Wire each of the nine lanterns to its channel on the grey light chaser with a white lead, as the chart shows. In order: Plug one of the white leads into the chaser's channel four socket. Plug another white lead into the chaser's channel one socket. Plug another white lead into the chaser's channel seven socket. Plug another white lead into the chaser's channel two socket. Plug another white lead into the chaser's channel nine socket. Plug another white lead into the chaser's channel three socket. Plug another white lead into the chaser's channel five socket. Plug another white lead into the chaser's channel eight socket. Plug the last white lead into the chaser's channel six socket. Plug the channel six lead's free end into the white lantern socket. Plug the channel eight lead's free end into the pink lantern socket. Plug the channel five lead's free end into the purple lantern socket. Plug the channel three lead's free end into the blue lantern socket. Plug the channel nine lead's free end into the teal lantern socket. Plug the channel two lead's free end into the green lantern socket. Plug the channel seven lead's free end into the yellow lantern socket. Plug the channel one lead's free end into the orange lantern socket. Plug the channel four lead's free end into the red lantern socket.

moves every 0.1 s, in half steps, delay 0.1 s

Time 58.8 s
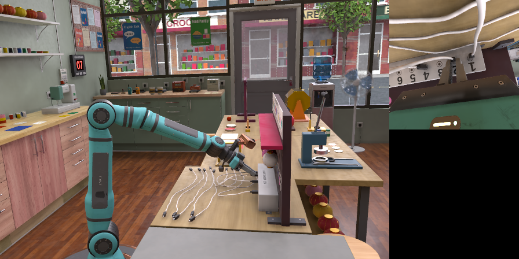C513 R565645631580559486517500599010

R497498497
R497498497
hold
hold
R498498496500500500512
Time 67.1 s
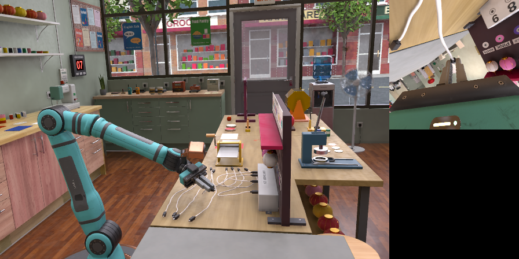C513 R511629553567531433574471561010

R581520528491450514500
R581526525492450516500
R578532525495452519500
R577536522495454522500
R573538521495456525500
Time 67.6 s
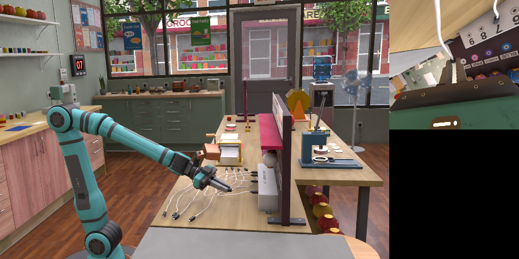C513 R527633559583534457551481584010

R570542516496456527500
R564540514497458529500
R559538510497462529500
R552532506498468524500
R542524503498476519500
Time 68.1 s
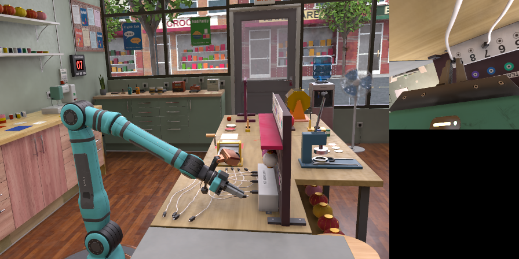C513 R542642562585550481527491596010

R530514499497486513500
R521506499499492507500
hold
hold
hold
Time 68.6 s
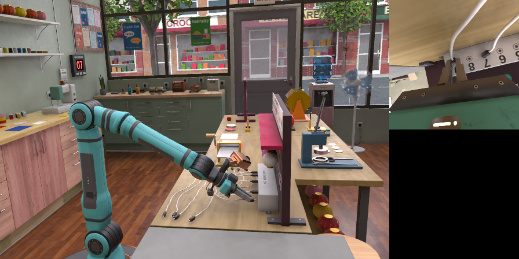C513 R548646562581557489517495598010

hold
R503496500
R506496499
R513496497
R518496497
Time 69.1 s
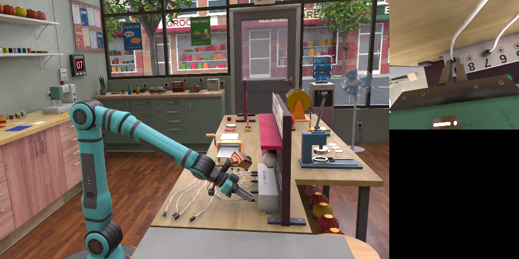C513 R549645562581557489517494598010

R524496496
R527496496
R527496496498500499500
R524498496
R518496497
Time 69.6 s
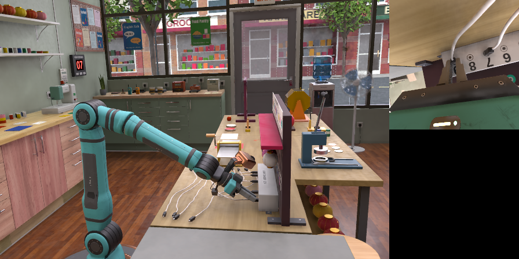C513 R552645561581558490517494598010

hold
hold
R508496499
R499498502
R497498500
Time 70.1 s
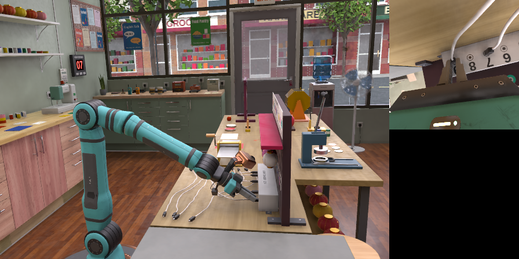C513 R552645561581558490516495598010

hold
hold
hold
R499496502500502500512
hold
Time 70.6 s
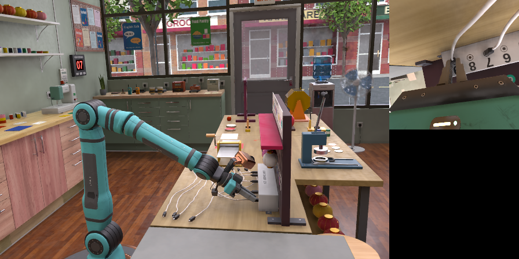C513 R552645561581557489517495598010

hold
hold
hold
R494496501
R490492500500500497500
R482486500499502494500
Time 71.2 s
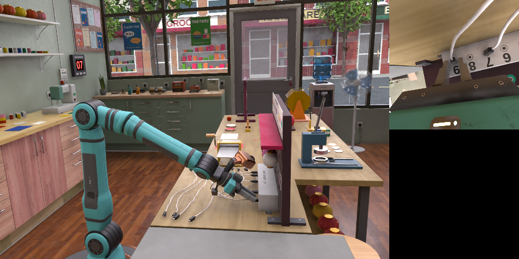C513 R552645561581557489517495598022

R475482502499506492500
R466478503503514487500
R459474503505522481500
R453474500506530477500
R449476497506536474500
